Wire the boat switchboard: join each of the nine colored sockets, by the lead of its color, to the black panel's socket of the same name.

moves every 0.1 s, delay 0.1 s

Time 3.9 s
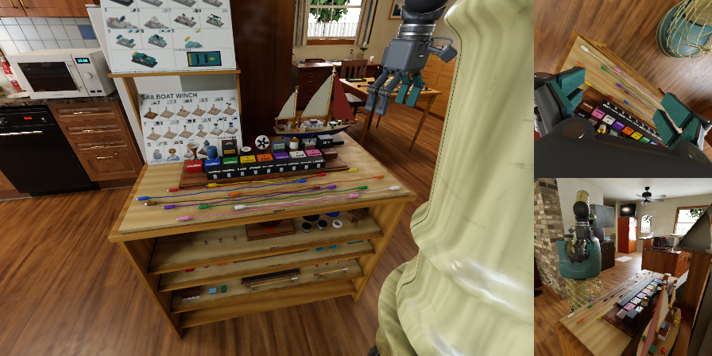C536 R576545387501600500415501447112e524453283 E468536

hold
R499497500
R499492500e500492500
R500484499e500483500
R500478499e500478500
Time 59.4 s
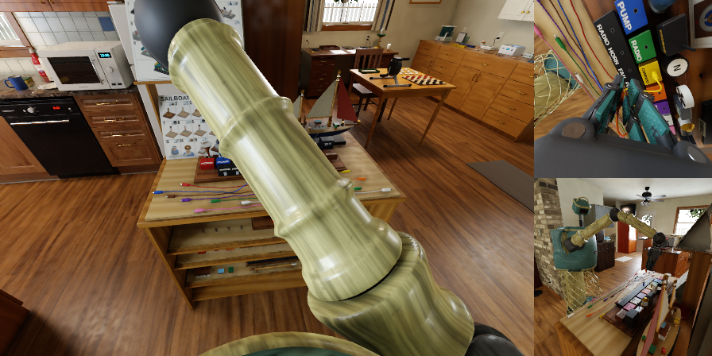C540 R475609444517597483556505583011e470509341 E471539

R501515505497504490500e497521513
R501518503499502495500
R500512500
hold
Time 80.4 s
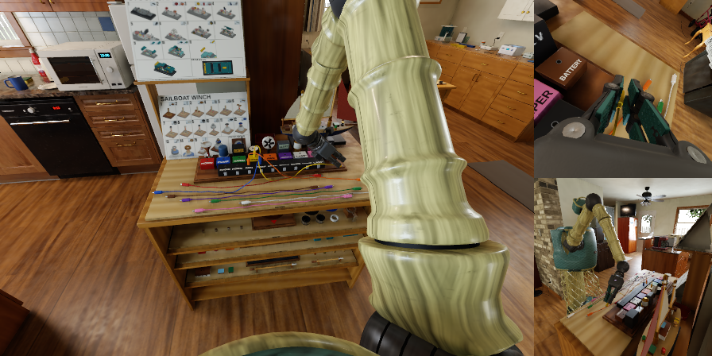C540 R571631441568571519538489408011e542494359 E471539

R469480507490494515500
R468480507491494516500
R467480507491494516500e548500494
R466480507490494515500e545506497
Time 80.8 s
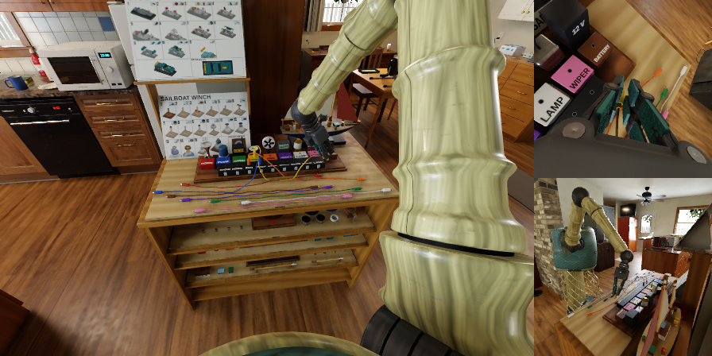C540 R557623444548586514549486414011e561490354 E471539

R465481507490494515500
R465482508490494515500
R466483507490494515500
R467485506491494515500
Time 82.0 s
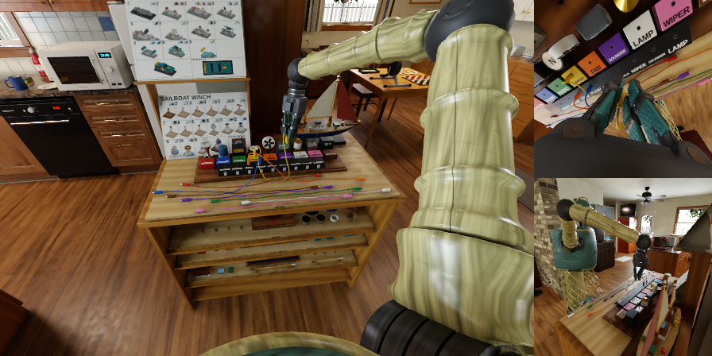C540 R521609452486596477577497437011e586515366 E471539

R493515500494497509500
R496517500497499505500
R498511499
R500503499
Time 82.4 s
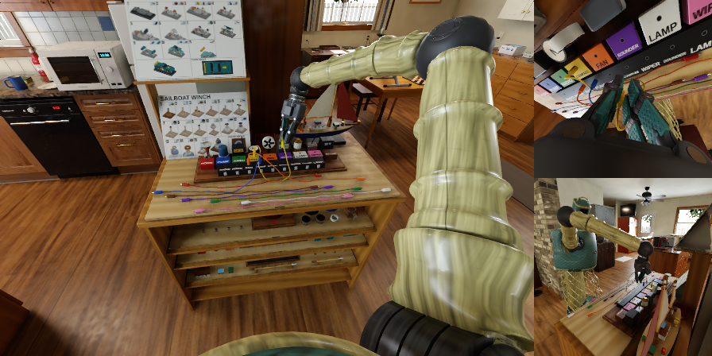C540 R519615452478593471579500439011e588522369 E471539

hold
hold
hold
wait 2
R500507500
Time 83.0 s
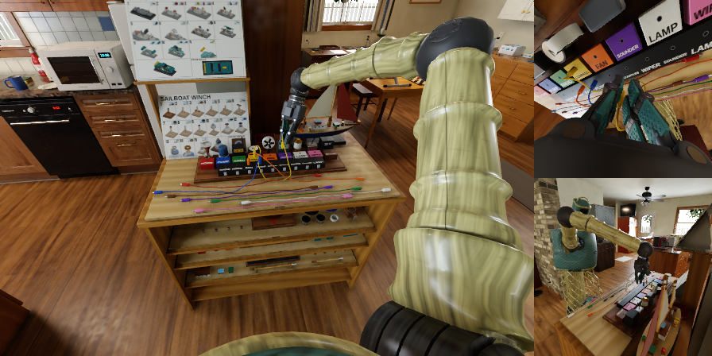C540 R519615452478593471579500439011e588522369 E471539

R501515502
R503523503501500501500
R504525503
R503524501e503514506
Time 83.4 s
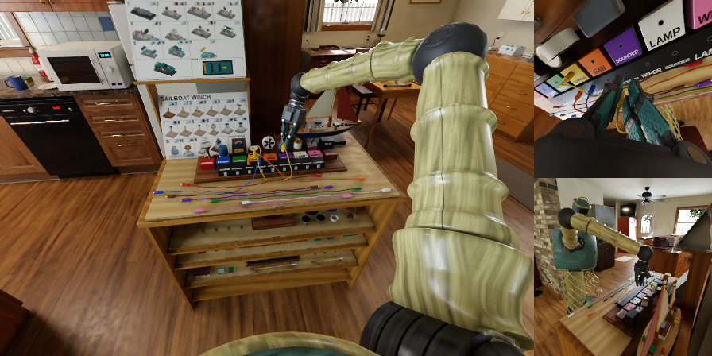C540 R520623453477593472579501439011e588526371 E471539

R500519501
R499514499
R499509499
R500507499
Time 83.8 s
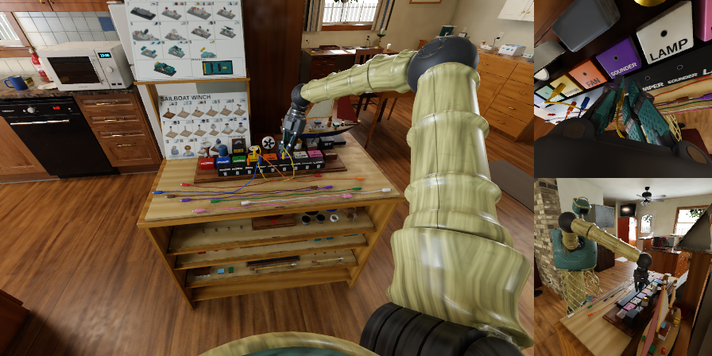C540 R520631453477593472579501439011e588529372 E471539

R500507499
hold
R499504500
hold
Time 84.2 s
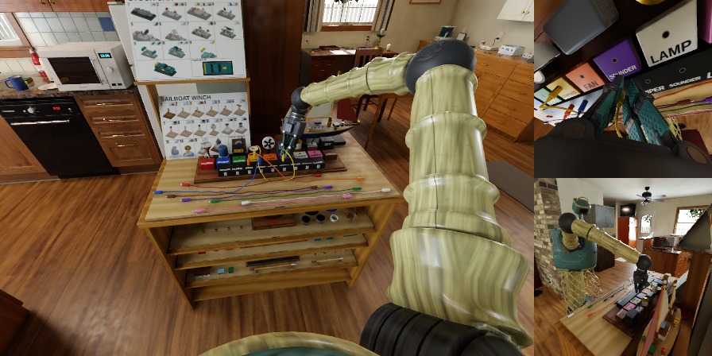C540 R521633453477593472579501439011e588530373 E471539

hold
R499504500
R499506500
R499507500502500499500
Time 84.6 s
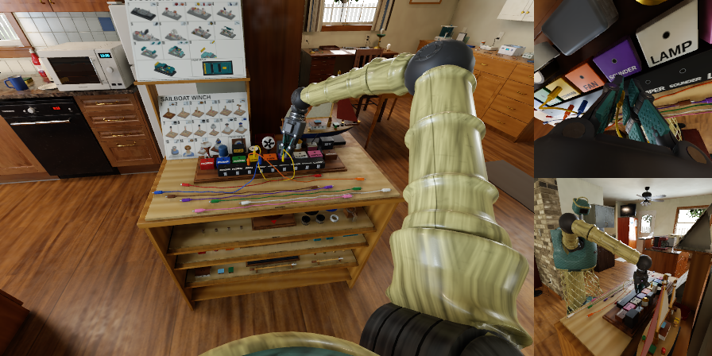C540 R520633454477593472579501439011e588531374 E471539

R499507500504500497500
R499506499507500495500
R499504500507500495500
R500504500505500496500
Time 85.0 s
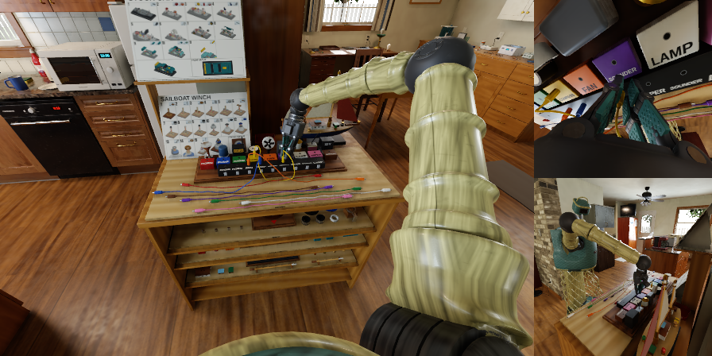C540 R520634453481596477580502439011e587527372 E471539

hold
hold
R500501501
R500498501
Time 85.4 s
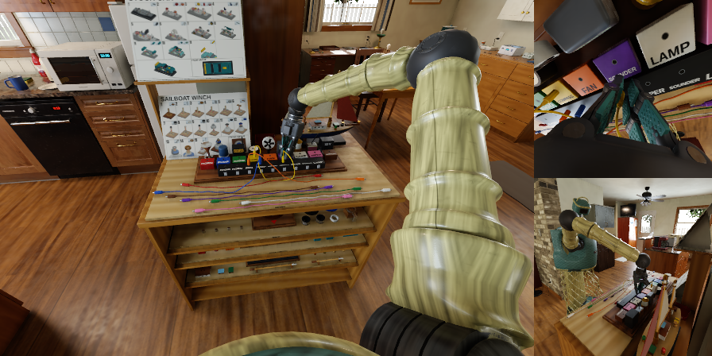C540 R520634453483596479580501440011e586526372 E471539

hold
R500497500
hold
hold
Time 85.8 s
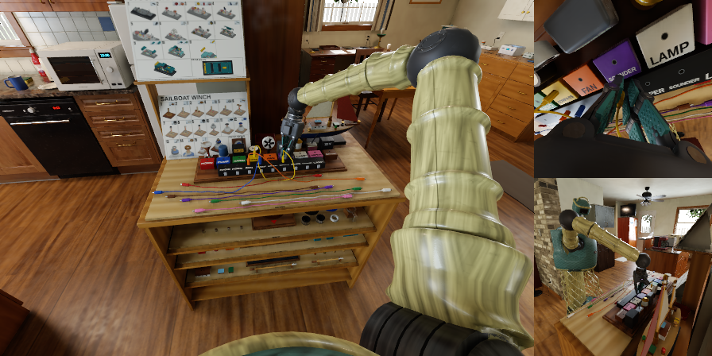C540 R520633453483597480580501440011e586526371 E471539

R500498501500500500510
R500499501500500500508
hold
R500498499
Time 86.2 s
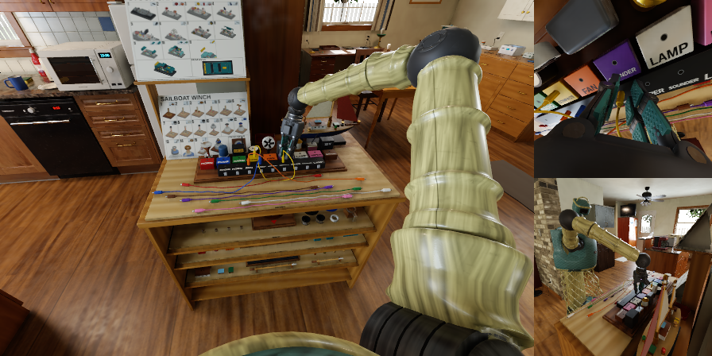C540 R520633453483596480580501440019e586526371 E471539

R501490501
R503479503
R505466506
R507458507500502500500
